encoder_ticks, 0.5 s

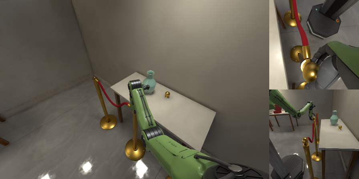R joints 37 -2 78 -113 -165, 603 -172 947, 61 -12 -78, -75 21 -63, 59, tips 15 10 124, 23 83 125, 6 84 125, -10 40 66. Torso joints 785. Base. Camera 130 -24 1547, 71 -21 -67, -28 -96 0
2464,2026,2939,766,169,59,15,10,124,23,83,125,6,84,125,-10,40,66,785,0,0,2048

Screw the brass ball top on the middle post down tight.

2473,2027,2925,753,137,49,15,15,124,23,78,125,7,79,125,-10,40,66,785,0,0,2048
